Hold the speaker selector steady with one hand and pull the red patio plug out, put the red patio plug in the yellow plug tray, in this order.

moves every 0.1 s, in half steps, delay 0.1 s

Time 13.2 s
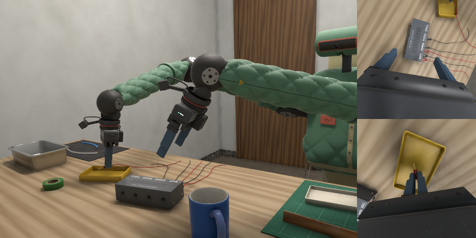C509 R435575484489599496464500593007e516494588 L491547427453586521540499592097e641529424

L504496499
R504494501
hold
R504494501
hold
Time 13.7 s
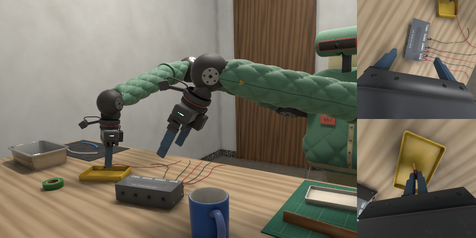C509 R435574484489599496464500593007e516494588 L491547427453586521540499592097e641529424

L502496501
hold
R504506501
R504516501
R504520501
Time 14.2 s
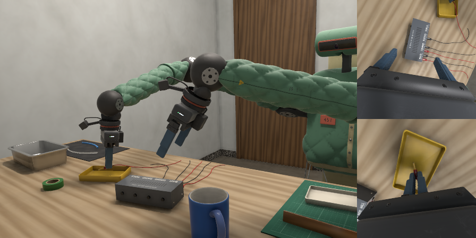C509 R435576484489599496464500593007e515494588 L491547427453586521540499592097e641529425

R506520502
R506514502
R504506501502498501521
R502500501
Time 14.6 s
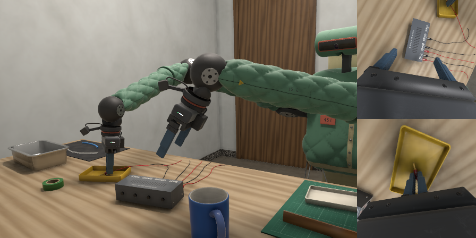C509 R436580484489599496463500593014e515496588 L491547427453586521540499592097e641529425

R504498501500500500500
R504496501
hold
R502494501
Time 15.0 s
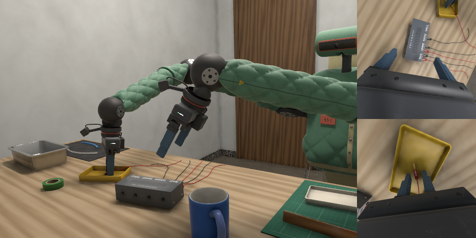C509 R436581484489599496463500593028e515496588 L491547427453586521540499592097e641529425

hold
hold
R504484501
R504466501
